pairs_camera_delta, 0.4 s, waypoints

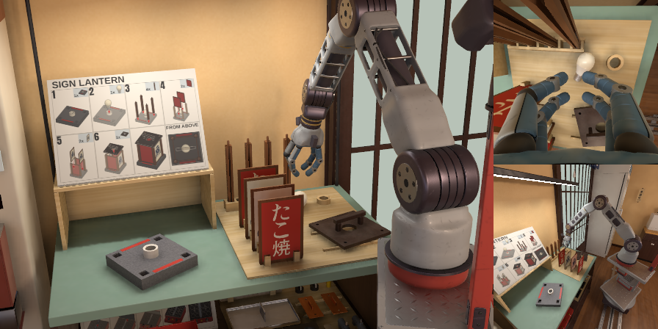R 163 13 1838, -15 86 49, 94 -3 33, 20, tips 19 -19 147, 18 18 147, -18 18 146, -18 -18 147. Base. Camera 1621, -3 -93 -36

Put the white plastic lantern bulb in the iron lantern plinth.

position x=-8 y=+66 z=-1 rotation rx=-10.0 ry=+26.7 rz=+1.8 grip=+18 thumb thumb_x=+0 thumb_y=-8 thumb_z=+0 index index_x=+0 index_y=+9 index_z=+0 middle middle_x=+0 middle_y=+8 middle_z=+0 ring ring_x=+0 ring_y=-9 ring_z=+0
